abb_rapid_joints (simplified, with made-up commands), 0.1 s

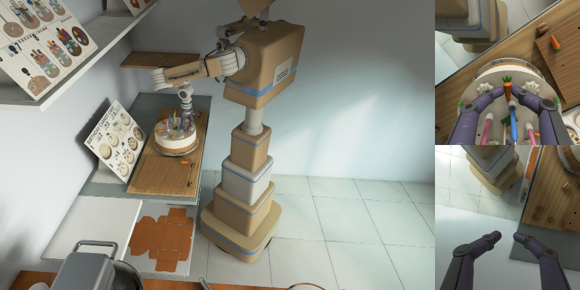R joints 87 23 -95 104 -84 -5 127, 359 -176 1111, 1 0 -100, 72 69 1, 19, tips 0 -18 146, 0 17 146. L joints 72 38 -107 111 -68 -24 74, 286 253 991, 0 0 -100, -5 100 0, 10, tips 0 14 146, 0 -13 147. Torso joints 743. Base. Camera -593 1195 1893, 45 -64 -62, -80 -59 3
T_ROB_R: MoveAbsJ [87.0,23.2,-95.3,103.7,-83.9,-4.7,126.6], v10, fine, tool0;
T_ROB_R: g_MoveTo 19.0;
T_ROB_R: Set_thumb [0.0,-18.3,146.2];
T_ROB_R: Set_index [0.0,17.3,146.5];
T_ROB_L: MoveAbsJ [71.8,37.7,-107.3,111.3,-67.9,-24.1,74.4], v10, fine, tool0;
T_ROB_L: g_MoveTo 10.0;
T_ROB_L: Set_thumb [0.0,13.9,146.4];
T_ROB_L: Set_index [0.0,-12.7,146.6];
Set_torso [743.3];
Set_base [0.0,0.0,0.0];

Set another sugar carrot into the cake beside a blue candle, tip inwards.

T_ROB_R: g_MoveTo 19.3;
T_ROB_R: Set_thumb [0.0,-18.4,146.1];
T_ROB_R: Set_index [0.0,17.3,146.4];
T_ROB_L: MoveAbsJ [70.8,37.5,-107.6,110.2,-66.8,-24.7,73.1], v50, fine, tool0;
T_ROB_L: g_MoveTo 0.0;
T_ROB_L: Set_thumb [0.0,11.7,144.9];
T_ROB_L: Set_index [0.0,-9.7,145.6];
